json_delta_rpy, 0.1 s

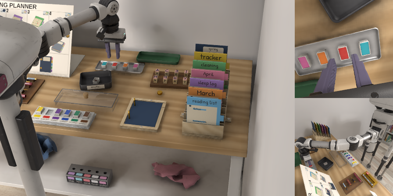R 922 -81 66, 0 0 -100, -8 100 0, 29. Base. Camera -552 -713 973, 77 26 -58, 29 -96 -4

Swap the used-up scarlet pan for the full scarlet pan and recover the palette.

{"arm": {"position": {"x": 0.3, "y": -0.9, "z": -8.0}, "rotation": {"roll": 0.0, "pitch": 0.0, "yaw": 0.5}}}
